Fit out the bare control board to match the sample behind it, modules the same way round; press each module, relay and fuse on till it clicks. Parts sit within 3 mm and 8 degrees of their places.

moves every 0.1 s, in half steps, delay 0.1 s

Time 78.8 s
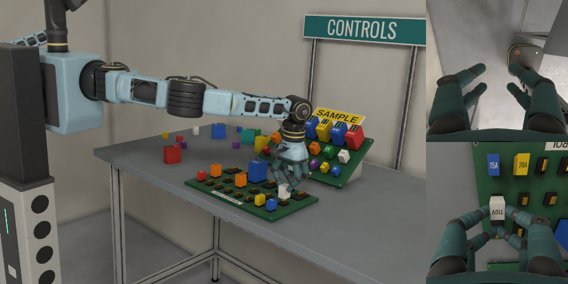C517 R554623544497600503432496573015t519485630i519516630m481505627r481495626e482558523 L344584704500600500578500437035t519525631i519475631m481475631r481525631e278559677

R498508500i498459471
R498516500i498459471
R498522500i498459471
R496528499i498460471
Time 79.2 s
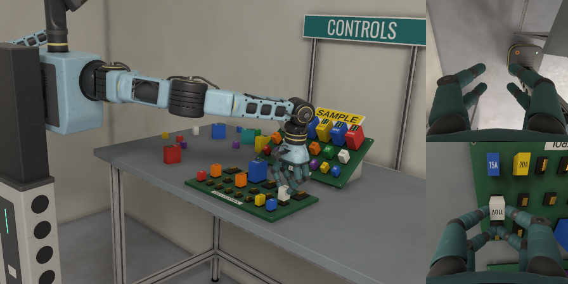C517 R554625544496600504432494573015t519485630i519516630m481505627r481495626e483558524 L343584704500600500578500437035t519525631i519475631m481475631r481525631e278559677

R496528499i498460471
Ri498460472
Rt500528485i500461475
hold
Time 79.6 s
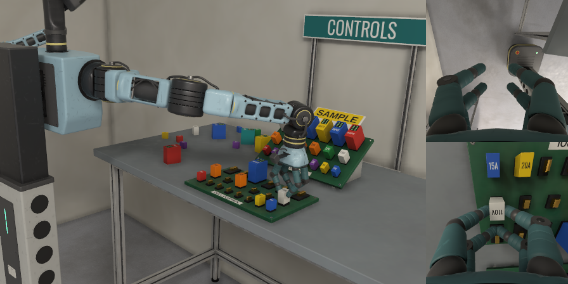C517 R554627544497600504432495573015t518485630i519516630m481505627r481495626e483559524 L343584704500600500578500437035t519525631i519475631m481475631r481525631e278559677

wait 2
R498508498t500515494i500478490m500485492r500515492
R498502500t500499500i500499500m500501500r500501500
R498500500t500498500i500502500m500502500r500498500
R498496500t500496500i500504500m500504500r500496500
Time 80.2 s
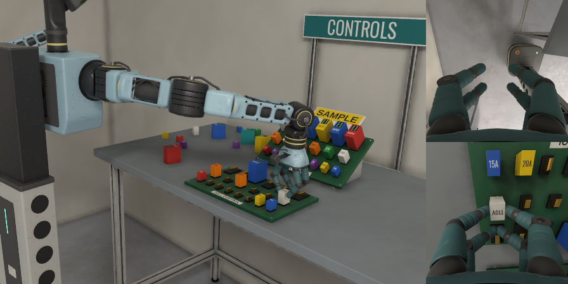C517 R554627544496600504432495573019t518483630i519518631m481507627r481493627e483559524 L343584704500600500578500437035t519525631i519475631m481475631r481525631e278559677

R498480498
R496458501t500501500i500500499m500500499r500500499
R488430513500504498500t500498500i500501500m500508502r500492502
R476416531500508500500t500497500i500501500m500511503r500490503
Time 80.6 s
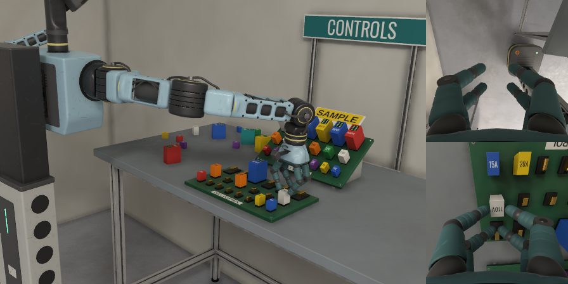C517 R554621544497600504432495573022t518482630i519520630m481509627r481490627e482558523 L344584704500600500578500437035t519525631i519475631m481475631r481525631e278559677

R455422565498516500500t500496501i500502501m500512504r500489504
R435440597498526502500i500502501r500492503
R420464623498536502500m500505502
R410484636498544502500
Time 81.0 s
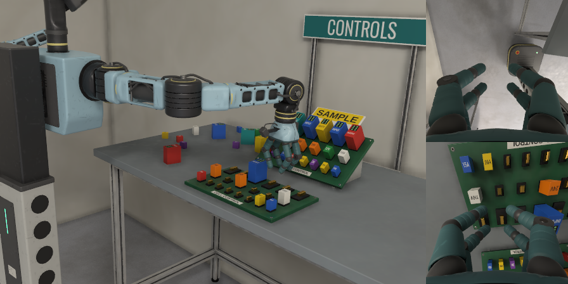C517 R543610562498600503445496584028t518478631i519522631m481521631r481479631e479557520 L343584704500600500578500437035t519525631i519475631m481475631r481525631e278559677

R407496641500548502500m500502500r500498500
R405502641500550502500
R405504641500550502500
R405506641499550504500
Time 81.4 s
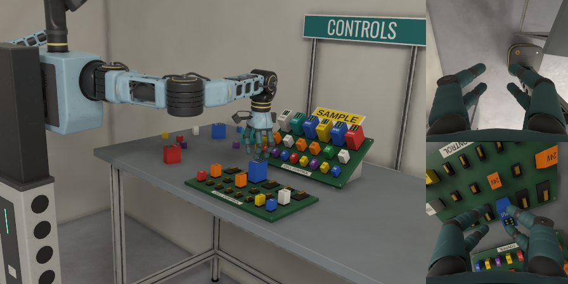C517 R528610586499600502472498596028t518478631i519522631m481522631r481478631e482557523 L343584704500600500578500437035t519525631i519475631m481475631r481525631e278559677

R405508641502550502500e538498563
R407508641502550502500
R405510641500550502500
R405512641500550502500
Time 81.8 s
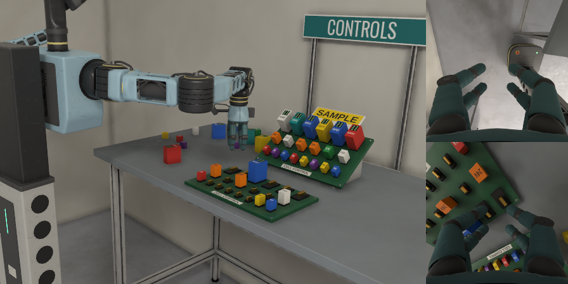C517 R513612611499600501501499600028t518478631i519522631m481522631r481478631e489557535 L343584704500600500578500437035t519525631i519475631m481475631r481525631e278558677

R405514641500550502500
R405514641502550500500e529478623 Le500500502
R405516641500550500500e519470632
R408514639500552498500
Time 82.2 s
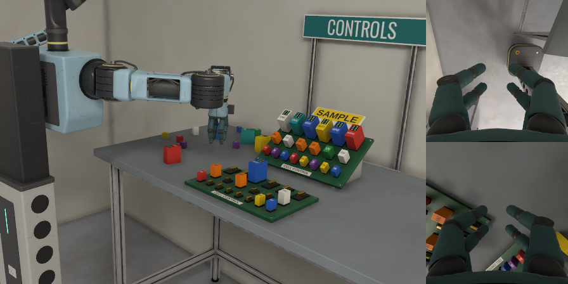C517 R499614632499600501527499596028t518478631i519522631m481522631r481478631e495555555 L343584704500600500578500437035t519525631i519475631m481475631r481525631e278558677

R408518639500552500500
R408520639502550500500
R410524636502544500500
R413528630502538498500e458512640
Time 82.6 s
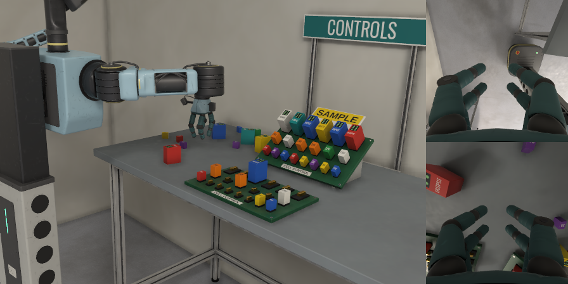C517 R485617656500600500554501584028t518478631i519522631m481522631r481478631e493556581 L343584704500600500578500437035t519525631i519475631m481475631r481525631e278559677

R423534613502528498500e452512621
R438540591502518498500
R458542557
R478540531
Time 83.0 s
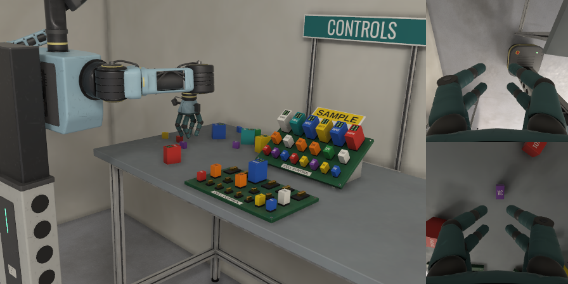C517 R474624674500600499564500576028t518478631i519522631m481522631r481478631e486558599 L343584705500600500578500437035t519525631i519475631m481475631r481525631e278559677

R491528511
hold
hold
hold
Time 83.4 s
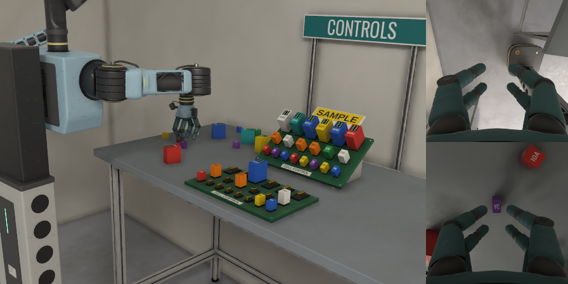C517 R473627675501600500565500576028t518478631i519522631m481522631r481478631e485560601 L343584704500600500578500437035t519525631i519475631m481475631r481525631e278559677

R500500498
R500502498
R504516497
R506532497500500502500
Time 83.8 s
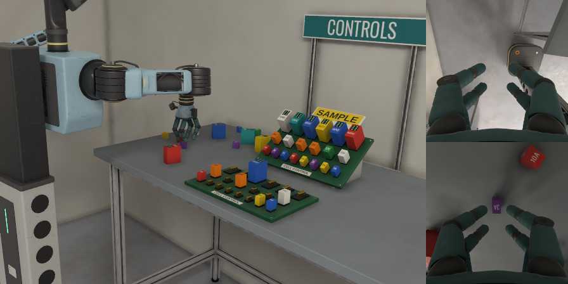C517 R473628676501600500565499576028t518478631i519522631m481522631r481478631e485560601 L343584704500600500578500437035t519525631i519475631m481475631r481525631e278559677

R506536497
R504530497t500506500i500494500m500495500r500506500
R502518496t500505500i500495500r500505500
R501508496t500508498i500488497m500489497r500511497
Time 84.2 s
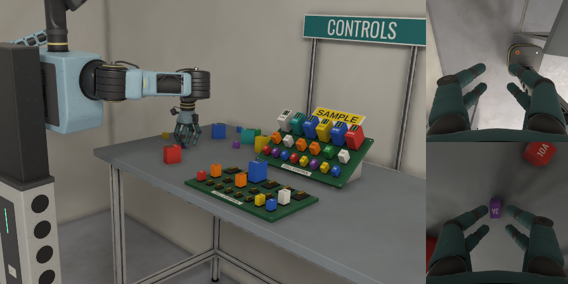C517 R473634675500600500565500576021t518482631i519519631m481520631r481481631e484563601 L343584704500600500578500437035t519525631i519475631m481475631r481525631e278559677

Rt500505500i500496500m500496500r500504500
Rt500504500i500496500m500496500r500504500
R500500498t500498501i500502501
Rm500497501r500503501
Rt500503499i500497499m500499500r500501500
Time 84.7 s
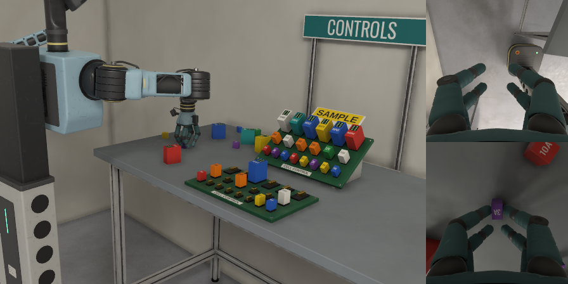C517 R473634675500600500565500576016t518484631i519516631m481514631r481487631e484563601 L343584704500600500578500437035t519525631i519475631m481475631r481525631e278559677

Rt500514495i500481492m500485493r500516493
Rt500523489i500469482m500472483r500528483
R501498496t500525486i500464476m500468478r500532478
R501498494m500474482r500526482
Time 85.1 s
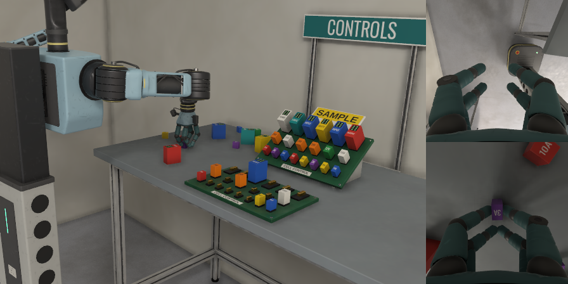C517 R473634675500600500565500576010t518488630i519513630m481506627r481495627e484563601 L343584704500600500578500437035t519525631i519475631m481475631r481525631e278559677

Ri500464476m500474482r500526482
hold
hold
R501482496
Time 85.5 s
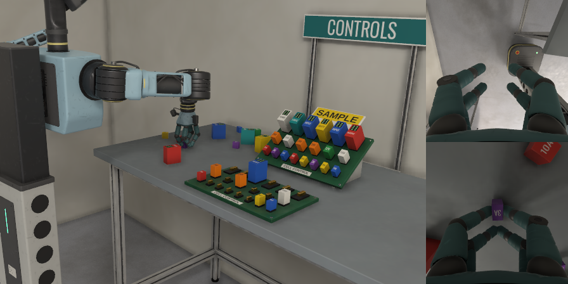C517 R474634675500600500565500576009t518488630i519513630m481505627r481495627e484563601 L343584704500600500578500437035t519525631i519475631m481475631r481525631e278559677

R503464490
R515448466502496500500
R528444437502490500500e536468438
R547452399500478500500e549468403
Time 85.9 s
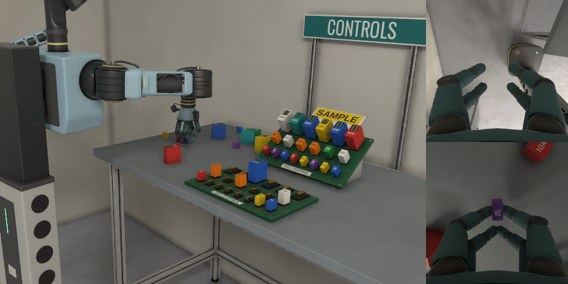C517 R476626669500600501562499579009t518488630i519513630m481505627r481495627e488560595 L343584705500600500578500437035t519525631i519475631m481475631r481525631e278559677

R559460372500466500500e548474379
R565472355498454502500e540486360
R565476351498448502500e529492352
R568480349498446502500e511494348
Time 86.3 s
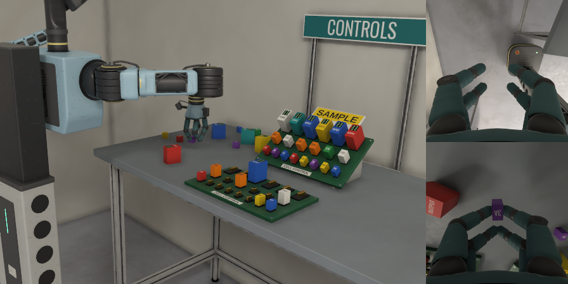C517 R486621648500600502543499590009t518488630i519513630m481505627r481495627e495556572 L343584704500600500578500437035t519525631i519475631m481475631r481525631e278559677

R568482349498446502500e499496351
R568484349498446500500e485500353
R566486349498444500500e472502357
R566488349498444500500
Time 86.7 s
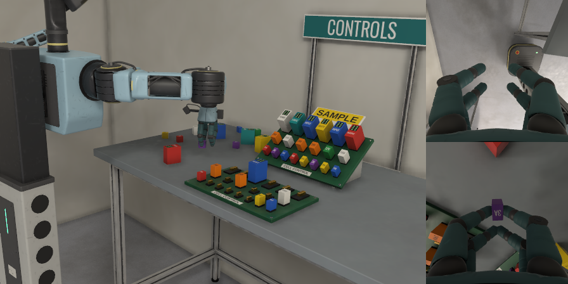C517 R497618623499600502512498599009t518488630i519513630m481505627r481495627e493556545 L343584704500600500578500437035t519525631i519475631m481475631r481525631e278559677

R566490349498444500500
R568490349498444500500
R568492349498446500500
R568494347498446500500
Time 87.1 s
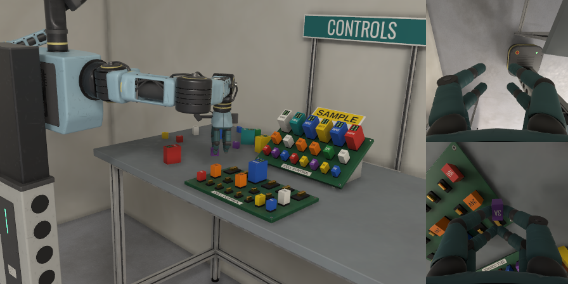C517 R508616597499600502479497598009t518488630i519513630m481505627r481495627e483557524 L343584704500600500578500437035t519525631i519475631m481475631r481525631e278559677

R568496347498446500500e432512421
R568496347500444500500e436514433
R566498349500446500500e442516446
R563506353500450500500
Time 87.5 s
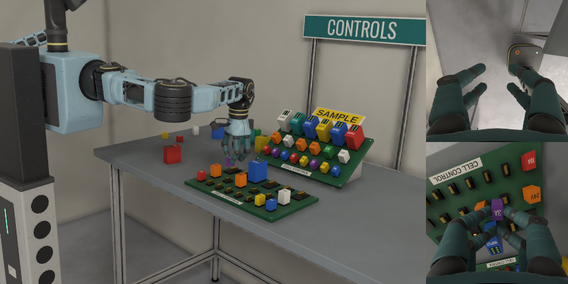C517 R521616568498600503445496584009t518488630i519513630m481505627r481495627e472559512 L343584704500600500578500437035t519525631i519475631m481475631r481525631e278559677

R560514361498458498500
R549530383498470498500
R538542410498482498500
R523548445
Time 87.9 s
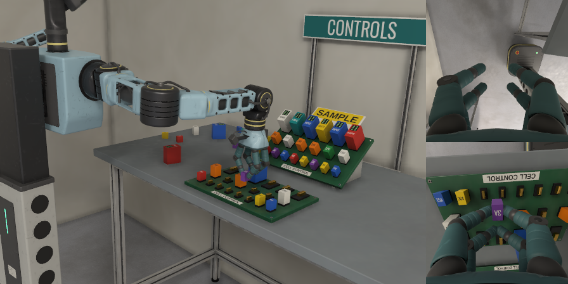C517 R529621549497600503432496573009t518488630i519513630m481505627r481495627e466560507 L343584704500600500578500437035t519525631i519475631m481475631r481525631e278559677

R512544471
R503528490
hold
Rt500523488i500463475
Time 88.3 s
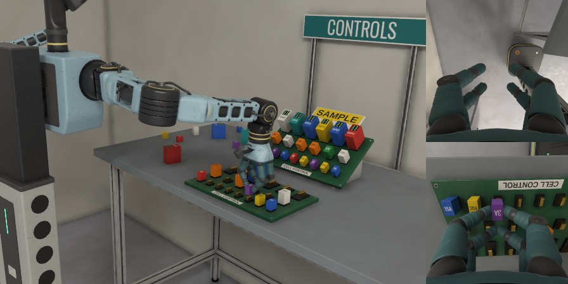C517 R530626547498600502432497573009t518488630i519513630m481505627r481495627e466560508 L343584704500600500578500437035t519525631i519475631m481475631r481525631e278559677

R498500498
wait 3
R498498500
R498498502
hold
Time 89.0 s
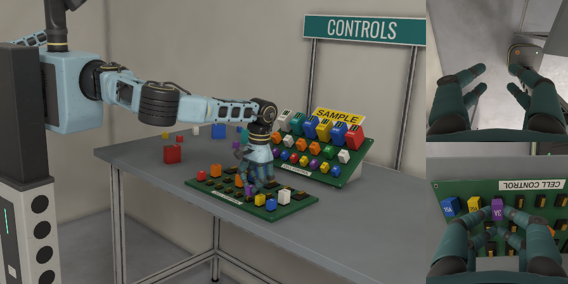C517 R530626547498600502432497573009t518488630i519513630m481505627r481495627e466560507 L343584704500600500578500437035t519525631i519475631m481475631r481525631e278559677

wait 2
R496500499
R494502501502500500500
R494504501
R496506499
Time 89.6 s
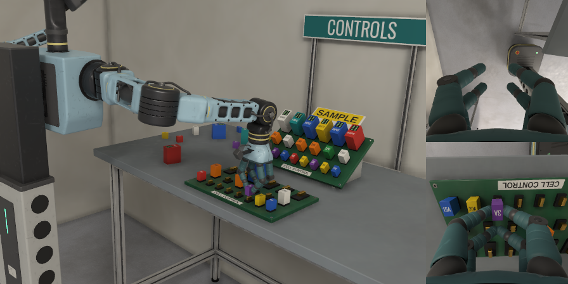C517 R530626548498600502432497573009t518488630i519513630m481505627r481495627e466560507 L343584704500600500578500437035t519525631i519475631m481475631r481525631e278559677

R496512499
R498520500
R498526500
R498528500
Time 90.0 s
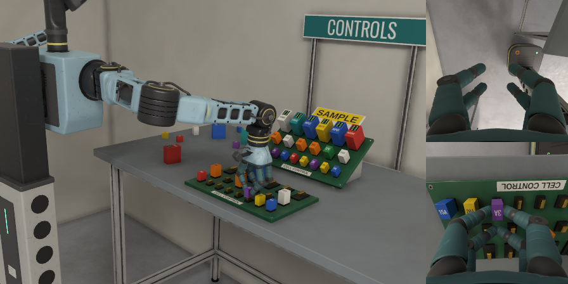C517 R530629548498600503432497573009t518488630i519513630m481505627r481495627e466560508 L343584704500600500578500437035t519525631i519475631m481475631r481525631e279559677

R498524500
hold
hold
hold
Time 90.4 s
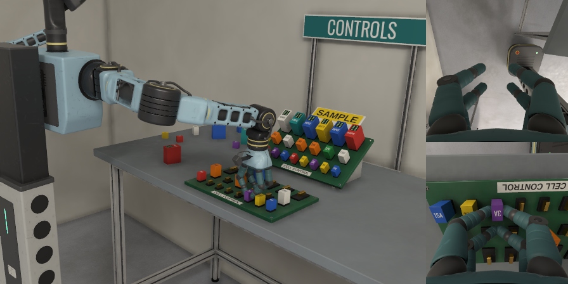C517 R530630548498600502432497573009t518488630i519513630m481505627r481495627e467560508 L343584704500600500578500437035t519525631i519475631m481475631r481525631e278559677

R498506498t500512495i500480490m500486492r500514492
R498502500t500501500i500501500m500499500r500499500
R498500500t500498500i500502500m500502500r500498500
R498496500t500497500i500503500m500503500r500497500
R498482500
R496464501e493506495
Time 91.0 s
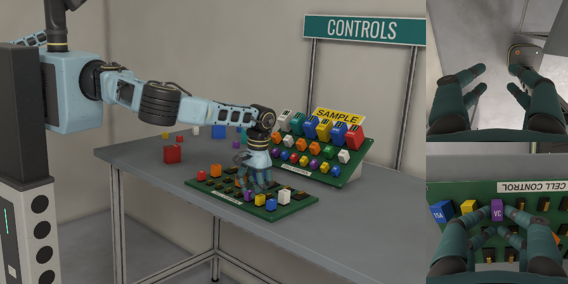C517 R530630548498600503432497573015t518485630i519516630m481508628r481492628e466560508 L343584704500600500578500437035t519525631i519475631m481475631r481525631e278559677

R486446514i500499500
R470438532t500494500i500505500m500508501r500492501
R445442566500504500500t500487501i500513501m500518503r500481503
R424452593500506500500t500487501m500519503r500481503
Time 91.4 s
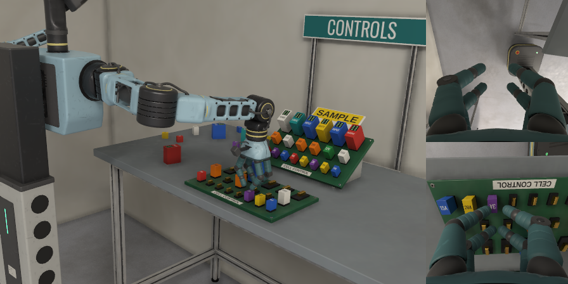C517 R527621551498600503432497573021t518481630i519518630m481512628r481488628e465560506 L343584704500600500578500437035t519525631i519475631m481475631r481525631e279559677

R409464613498508500500i500510500r500485502e511498507
R400474622498508500500i500505500m500508501e524498517
R397480626500508502500r500496500e538502531
R395482628500508502500m500503500
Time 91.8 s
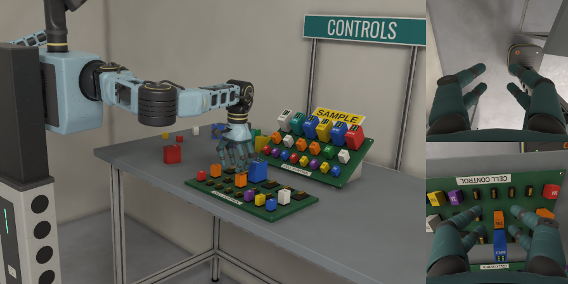C517 R510615573500600501436499577043t518470631i519530631m481529631r481471631e468560509 L343584704500600500578500437035t519525631i519475631m481475631r481525631e279559677

R395484628500510502500r500498500
R395488628500510502500
R395490628500510502500
R395492628502508502500
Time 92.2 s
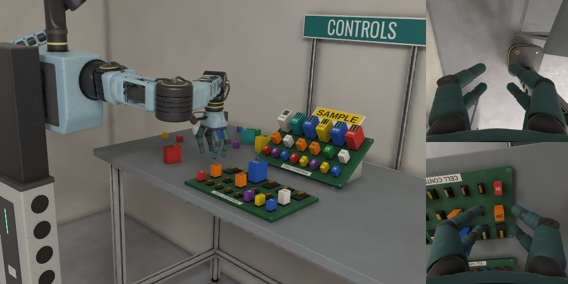C517 R495613593500600500440500580044t518470631i519530631m481530631r481470631e480558520 L343584704500600500578500437035t519525631i519475631m481475631r481525631e278559677

R393494627502508500500
R393496625502508500500
R396500622500508500500e555486650
R400506616500508502500e538484656
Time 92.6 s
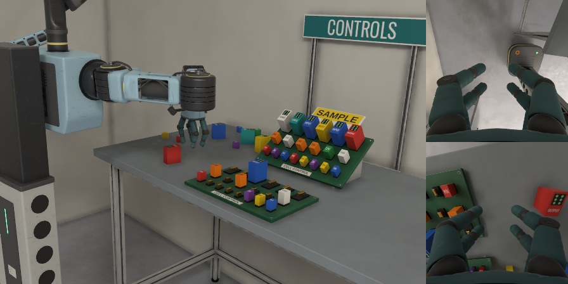C517 R476612617501600499444501583044t518470631i519530631m481531631r481470631e492555543 L343584704500600500578500437035t519525631i519475631m481475631r481525631e278559677

R415518600502506502500
R431526582
R453532552
R474534527
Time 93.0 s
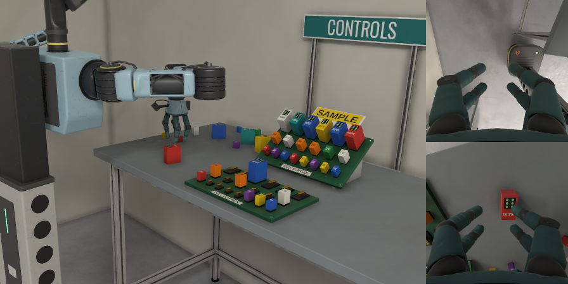C517 R464615632500600499446501584044t518470631i519530631m481531631r481470631e495555564 L343584705500600500578500437035t519525631i519475631m481475631r481525631e278559677

R489524509
hold
hold
R498500500500502500500
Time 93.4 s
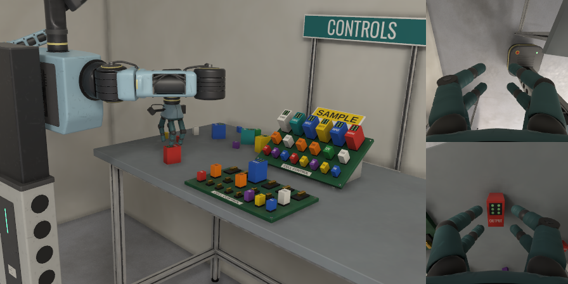C517 R462618634500600500447500584044t518470631i519530631m481531631r481470631e495556566 L343584704500600500578500437035t519525631i519475631m481475631r481525631e278559677

hold
hold
R500500498
hold
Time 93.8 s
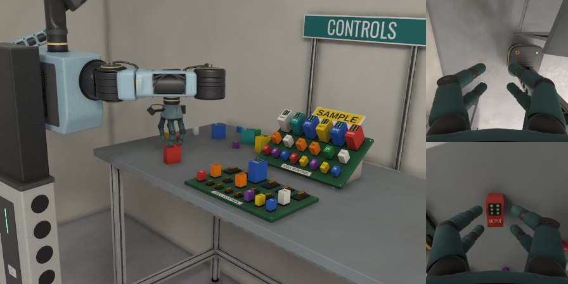C517 R462619634500600500447500585044t518470631i519530631m481531631r481470631e495556566 L343584704500600500578500437035t519525631i519475631m481475631r481525631e278559677

hold
R501500496
hold
R501500496
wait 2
R501516496500498500500
R502530496
R502536496
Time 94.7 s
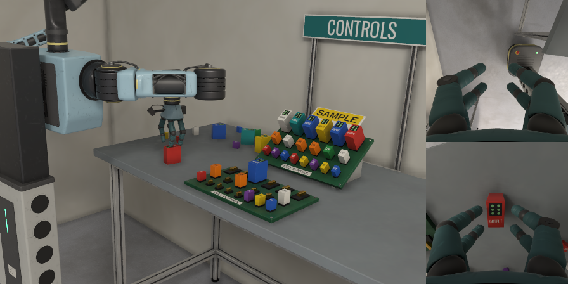C517 R462620634500600500447500585044t518470631i519530631m481531631r481470631e495557566 L343584704500600500578500437035t519525631i519475631m481475631r481525631e278559677

R502530498t500506500i500494500m500495500r500505500
R500518498502500500500t500512500i500488500m500489500r500511500
R498510498t500512500i500488500m500488500r500512500
Rt500505500i500495500m500490500r500510500
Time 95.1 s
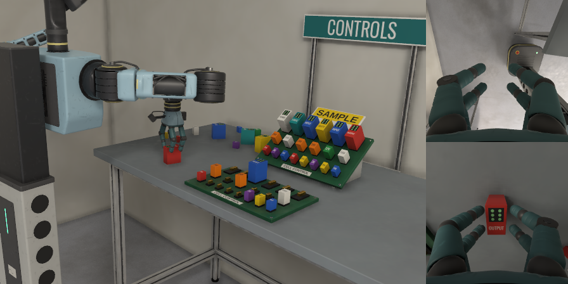C517 R462625634500600500447500585028t518478631i519523631m481523631r481477631e495558566 L343584704500600500578500437035t519525631i519475631m481475631r481525631e278559677

Rm500499500r500501500
Rt501515494i500477491m500480492r500520492
Rt501528486i500459477m500462478r500538478
Rt500536478i500450462m500452464r500548464
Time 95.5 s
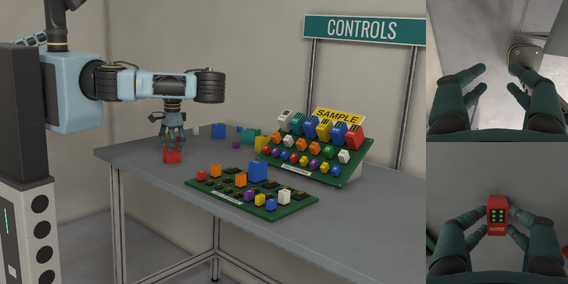C517 R462625634499600500447500585025t519481630i519522631m481521631r481479630e495559566 L343584704500600500578500437035t519525631i519475631m481475631r481525631e278559677

R500498498r500547465
R505482495500502500500t500534480r500546466
R514462488500510500500
R538444469500530500500
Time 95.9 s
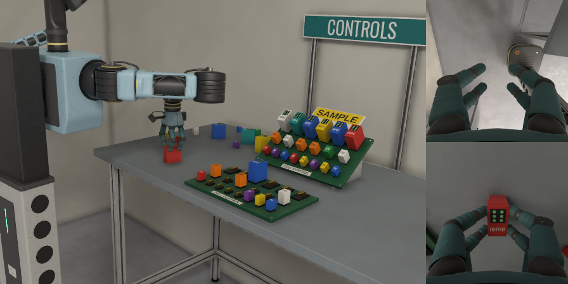C517 R463623634499600500448500585024t519481630i519522631m481521631r481480630e496558565 L343584704500600500578500437035t519525631i519475631m481475631r481525631e278559677

R565434448500554500500
R594434425500574500500
R612438412500590500500
R623446403498598498500
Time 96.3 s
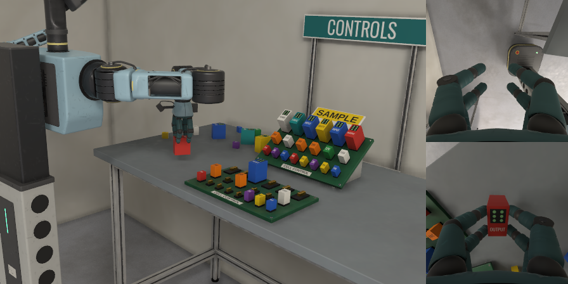C517 R480610621499600501491499600024t519481630i519522631m481521631r481480630e494555548 L343584704500600500578500437035t519525631i519475631m481475631r481525631e278559677

R626452401498602498500
R628456399498604500500
R628460399498604500500
R630464398498606500500
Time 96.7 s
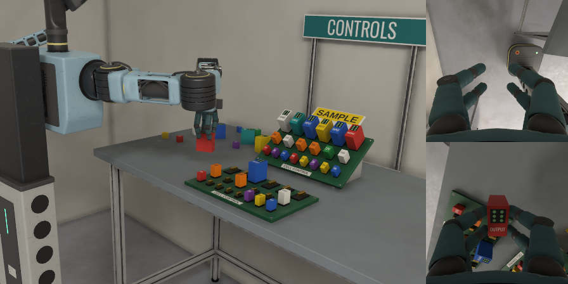C517 R501603604499600501550500587024t519481630i519522631m481521631r481480630e487556530 L343584704500600500578500437035t519525631i519475631m481475631r481525631e278559677

R630468398498606498500
R630474396498608498500
R630478396498608498500
R630488396498608500500
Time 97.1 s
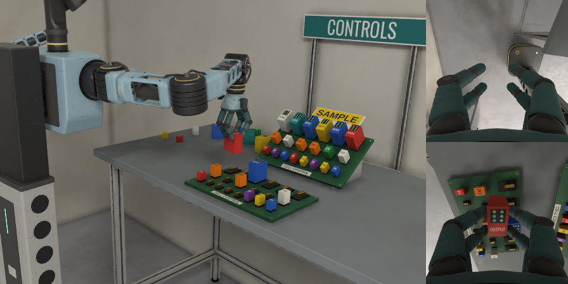C517 R524599586499600501592500540024t519481630i519522631m481521631r481480630e482556523 L343584704500600500578500437035t519525631i519475631m481475631r481525631e278559677

R632496396498608500500
R632510398498610498500t500533481
R630522400498610498500
R623538403496608498500
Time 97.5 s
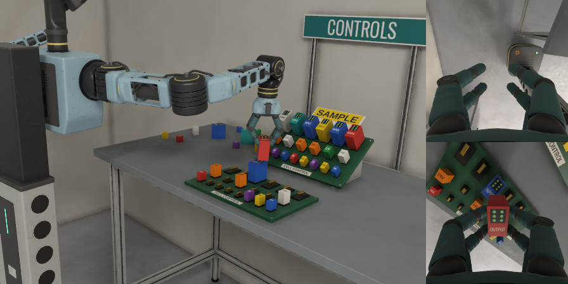C517 R546601569498600501597502476024t519481630i519522631m481521631r481480630e484556525 L343584704500600500578500437035t519525631i519475631m481475631r481525631e278559677

R614552410496600498500
R594562425497584496500
R572564443497564496500e524500549 Le500500502
R545556463497540496500
